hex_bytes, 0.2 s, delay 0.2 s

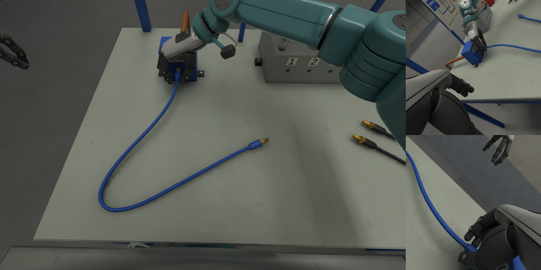R -71 368 404, -12 99 0, -99 -12 1, 19, tips 17 30 124, 24 65 126, 6 63 125. L -413 255 291, 0 100 0, -78 0 -63, 96, tips 15 12 123, 21 -104 125, 4 -107 125. Base. Head 1 59. Camera 420, 0 86 52, 100 0 0

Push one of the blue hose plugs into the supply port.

8498077FD7FD7E180AEFD80280E80180A7E47F67F77EC7F8800800800800800800000800800800800800800800800800800800800800800
